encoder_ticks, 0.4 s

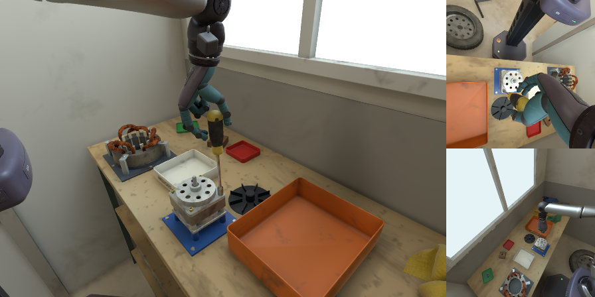R joints 67 52 67 81 -39 84 -146, 505 -248 1120, 40 -22 -89, -71 54 -46, 43, tips 15 18 124, 24 76 125, 6 76 125, -10 40 63, -22 39 56. Torso joints 798. Base. Camera 221 -652 1360, 51 69 -51, 78 -62 -5
2814,2639,2811,2965,1601,3008,391,43,15,18,124,24,76,125,6,76,125,-10,40,63,-22,39,56,798,0,0,2048

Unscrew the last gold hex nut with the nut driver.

2789,2601,2721,2925,1754,2917,904,44,15,18,124,24,76,125,6,76,125,-10,40,66,-21,39,59,798,0,0,2048
